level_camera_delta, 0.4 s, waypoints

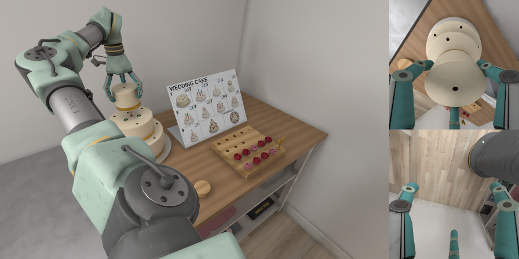R 462 252 -295, 0 100 0, -34 0 94, 142, tips 0 -82 147, 71 41 147, -71 41 147. L -267 321 654, 0 100 0, -33 0 94, 91, tips 0 56 147, 46 -25 147, -46 -25 147. Base. Head 70 37. Camera 611, 0 60 80, 100 0 0

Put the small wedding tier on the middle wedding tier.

R500500500500500500500 L501504496500501500486t500491500i488507499m512507498 B500500500 E499500
